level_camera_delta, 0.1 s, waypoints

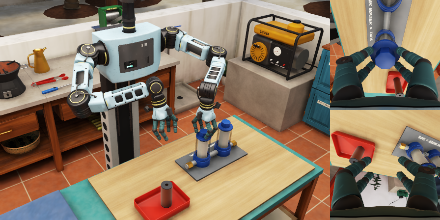R 21 814 1118, 25 95 -17, 57 0 82, 53, tips 19 -35 131, 19 34 131, -19 34 131, -19 -34 131. L 192 863 1201, 0 100 1, 65 0 -76, 43, tips 18 29 131, 19 -30 131, -19 -30 131, -19 29 131. Base. Camera 1065, 1 53 85, 100 -1 0

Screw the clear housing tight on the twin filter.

R500500499500499500501t500500499i500500500m500500500r500500500 L500500500500497500501t500500500i500500500m500500500r500500500 B500500500
